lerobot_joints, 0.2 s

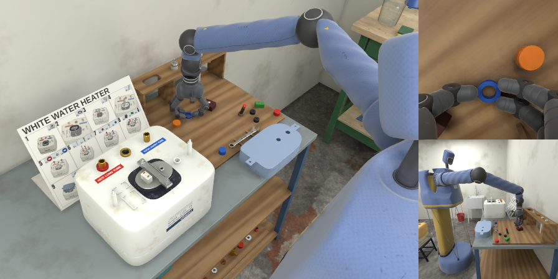R joints 93 32 -114 70 -69 9 76, 929 -312 15, 1 0 -100, 60 80 1, 27, tips 0 -27 159, 15 23 160, -15 23 160. Torso joints 705. Base. Camera -12 527 1113, 50 -52 -70, -67 -74 7
{"j1.pos": 92.9, "j2.pos": 32.0, "j3.pos": -114.3, "j4.pos": 70.3, "j5.pos": -68.7, "j6.pos": 9.4, "j7.pos": 76.4, "grip.pos": 18, "thumb_x.pos": 0.0, "thumb_y.pos": -26.7, "thumb_z.pos": 159.1, "index_x.pos": 15.2, "index_y.pos": 23.4, "index_z.pos": 160.3, "middle_x.pos": -15.2, "middle_y.pos": 22.6, "middle_z.pos": 160.1, "t1.pos": 705.2, "forward.pos": 0.0, "left.pos": 0.0, "turn_left.pos": 0.0}

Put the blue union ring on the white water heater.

{"j1.pos": 92.9, "j2.pos": 32.0, "j3.pos": -114.3, "j4.pos": 70.3, "j5.pos": -68.7, "j6.pos": 9.4, "j7.pos": 76.4, "grip.pos": 17, "thumb_x.pos": 0.0, "thumb_y.pos": -25.7, "thumb_z.pos": 158.1, "index_x.pos": 15.2, "index_y.pos": 22.4, "index_z.pos": 159.3, "middle_x.pos": -15.2, "middle_y.pos": 22.6, "middle_z.pos": 159.1, "t1.pos": 705.2, "forward.pos": 0.0, "left.pos": 0.0, "turn_left.pos": 0.0}
